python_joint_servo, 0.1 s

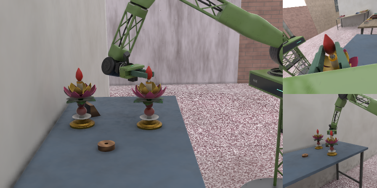R joints 15 56 100 47 105 -162, 738 -4 995, -50 86 -3, 86 50 -1, 31. Torso joints 678. Base. Camera 1171 1495 1333, -24 -93 -26, -97 26 -2
arm.servo_j([0.260, 0.980, 1.745, 0.820, 1.836, -2.835])
arm.gripper.move(0.031)
torso.move(0.678)
base.move(0.000, 0.000, 0.000)

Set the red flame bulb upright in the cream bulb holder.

arm.gripper.move(0.043)
